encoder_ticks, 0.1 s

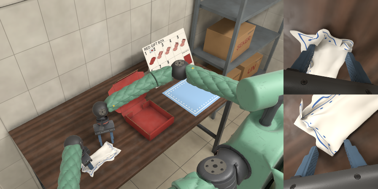R joints 87 0 -102 75 -68 74 -84, 711 293 15, -33 17 -93, 45 89 0, 53. L joints 72 74 -83 110 91 -75 -56, 676 453 15, 0 -21 -98, 100 0 0, 64. Torso joints 608. Base. Camera -81 777 1214, 53 -51 -68, -70 -72 0
3036,2051,891,2901,1274,2891,1094,53,2867,2890,1100,3297,3085,1199,1410,64,608,0,0,2048

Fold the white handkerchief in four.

3035,2050,890,2898,1273,2891,1093,46,2866,2889,1099,3297,3084,1201,1409,64,608,0,0,2048
